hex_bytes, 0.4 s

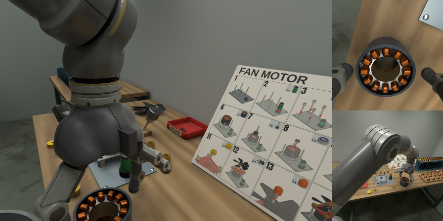R -85 250 239, 1 100 1, 58 -1 81, 106, tips 0 -66 176, 30 125 157, 0 64 178, -30 124 157. Camera 1111, 2 33 94, 100 -5 0

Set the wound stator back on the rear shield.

7FF80685080080080050380081F8048008008008007EE808800800800
